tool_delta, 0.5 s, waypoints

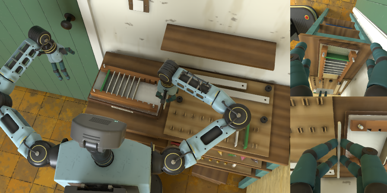R 63 1277 604, 1 100 -1, -96 1 27, 0, tips 19 -7 131, 19 9 131, -19 8 131, -19 -8 130. L -390 1224 742, 24 97 -2, 7 0 100, 112, tips 19 66 131, 19 -66 131, -19 -66 131, -19 66 131. Base. Camera 1409, -3 90 43, 100 3 0

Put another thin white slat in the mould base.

R478622511499500502501t500510495i500486493m500487494r500512494 L500500500500500501500 B500500500
